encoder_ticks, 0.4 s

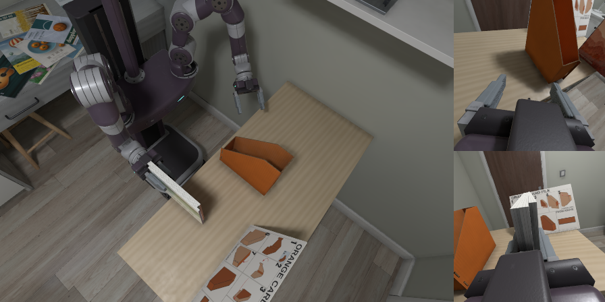R joints 26 4 44 136 -26 -94 -2, 435 -263 205, 100 0 0, 0 -100 0, 35. L joints 34 6 35 125 -75 -58 16, 432 218 139, 74 -49 -47, -55 -84 0, 94. Torso joints 618. Base. Camera 717 -399 1013, -23 40 -89, 76 64 9
2346,2098,2550,3592,1747,983,2028,35,2433,2118,2442,3467,1193,1393,2232,94,618,0,0,2048

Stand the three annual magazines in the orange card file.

2317,2090,2515,3577,1777,1037,2054,25,2433,2119,2443,3466,1193,1393,2232,94,619,0,0,2048
